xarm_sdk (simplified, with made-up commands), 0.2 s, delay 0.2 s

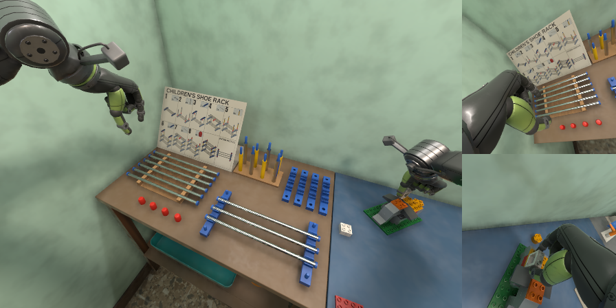R 589 -488 102, 0 -1 -100, 46 -89 1, 15, tips 14 27 124, 15 68 125, 6 45 63, -10 43 56, -22 42 51. L 454 311 363, 0 0 -100, -100 1 0, 25, tips 15 -19 125, 15 -75 125, 6 -44 74, -10 -40 67, -21 -39 59. Base. Camera 105 15 598, 75 13 -65, 17 -99 0
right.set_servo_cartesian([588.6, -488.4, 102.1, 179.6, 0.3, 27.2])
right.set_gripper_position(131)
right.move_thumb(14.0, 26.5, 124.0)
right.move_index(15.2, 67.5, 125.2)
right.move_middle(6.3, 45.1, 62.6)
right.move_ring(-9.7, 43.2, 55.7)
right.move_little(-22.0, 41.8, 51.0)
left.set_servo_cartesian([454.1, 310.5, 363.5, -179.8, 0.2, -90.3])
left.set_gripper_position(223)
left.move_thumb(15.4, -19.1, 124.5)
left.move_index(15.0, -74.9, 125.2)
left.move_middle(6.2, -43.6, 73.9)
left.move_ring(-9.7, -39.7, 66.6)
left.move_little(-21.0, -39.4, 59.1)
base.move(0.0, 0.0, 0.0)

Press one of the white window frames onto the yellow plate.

right.set_servo_cartesian([587.9, -488.8, 101.0, 179.8, 0.4, 27.2])
right.set_gripper_position(147)
right.move_thumb(14.3, 24.1, 124.0)
right.move_index(15.0, 69.6, 125.0)
right.move_middle(6.4, 44.8, 62.7)
right.move_ring(-9.8, 42.8, 55.8)
right.move_little(-21.4, 41.0, 51.8)
left.set_servo_cartesian([454.3, 309.8, 363.7, -179.9, 0.3, -90.3])
left.set_gripper_position(225)
left.move_thumb(15.3, -19.1, 124.6)
left.move_index(15.7, -74.7, 125.2)
left.move_middle(6.2, -43.9, 74.1)
left.move_ring(-9.6, -39.9, 67.1)
left.move_little(-20.8, -39.4, 59.2)
